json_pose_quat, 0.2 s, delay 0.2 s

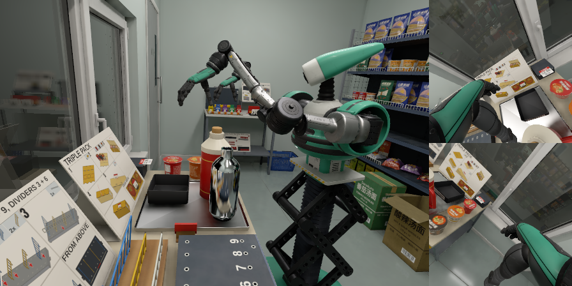R 322 -486 373, 0 0 -100, 100 0 0, 96, tips 15 -12 123, 21 106 124, 4 106 125, -13 107 122, -28 104 102. L 575 -50 403, 0 0 -100, -100 0 0, 96, tips 15 12 123, 21 -106 124, 4 -106 125, -13 -107 122, -28 -104 102. Base. Camera 739 878 519, -25 -93 -28, -97 24 6
{"right": {"position": [0.322, -0.486, 0.373], "rotation": [0.002, -0.707, -0.707, -0.001], "gripper": 0.096, "thumb": [0.015, -0.012, 0.123], "index": [0.021, 0.106, 0.124], "middle": [0.004, 0.106, 0.125], "ring": [-0.013, 0.107, 0.122], "little": [-0.028, 0.104, 0.102]}, "left": {"position": [0.575, -0.050, 0.403], "rotation": [0.001, 0.707, -0.707, 0.000], "gripper": 0.096, "thumb": [0.015, 0.012, 0.123], "index": [0.021, -0.106, 0.124], "middle": [0.004, -0.106, 0.125], "ring": [-0.013, -0.107, 0.122], "little": [-0.028, -0.104, 0.102]}, "base": [0.000, 0.000, 0.000]}

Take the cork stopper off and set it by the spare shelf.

{"right": {"position": [0.321, -0.483, 0.374], "rotation": [0.001, -0.707, -0.707, 0.000]}, "left": {"position": [0.574, -0.047, 0.403]}, "base": [0.005, -0.065, -0.028]}
